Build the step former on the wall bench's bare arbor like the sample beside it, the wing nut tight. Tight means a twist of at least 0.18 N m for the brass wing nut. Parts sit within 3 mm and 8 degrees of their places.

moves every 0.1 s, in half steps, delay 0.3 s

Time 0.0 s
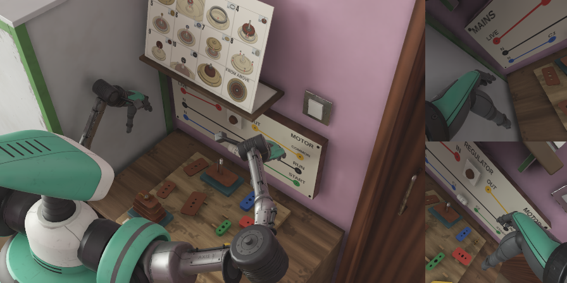C546 R534778491500600499547501588096t515488623i521606624m504606625r487607622l472604602e525719384 L437788558501600500453500412096t515512623i521394624m504394625r487393622l472396602e382803501

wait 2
Li501500500r500511501l500502501
Li502500500m501500500r500542494l502524507
Lm502500500r502564467l506554496
Li502500500m502500500r503552448l507562468
Ll504538454
Ll502512463
Ll500499483
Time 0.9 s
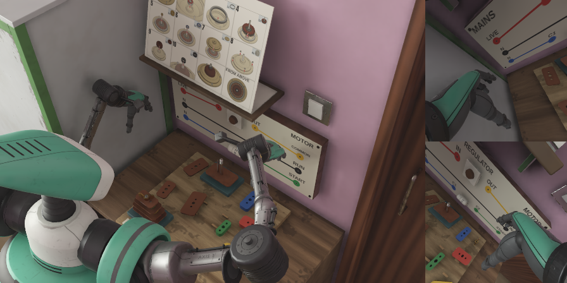C546 R534778491500600499547501588096t515488623i521606624m504606625r487607622l472604602e525719384 L437788558501600500453500412096t515512623i523395624m506394625r489457592l477449598e382803501

Lr500499495
B499498500
B497492500
B494483500
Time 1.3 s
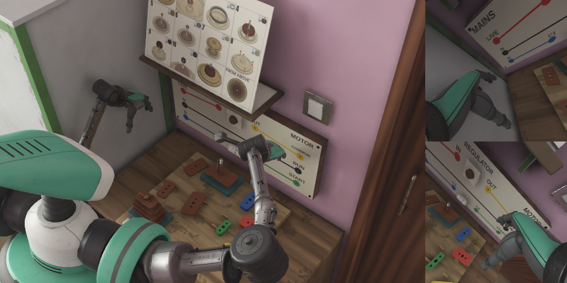C546 R534778491500600499547501588096t515488623i521606624m504606625r487607622l472604602e525719384 L437788558501600500453500412096t515512623i524395624m506394625r490461570l478461561e382803501

R503500495 B491475500
B488468500
B485462500
B484457500
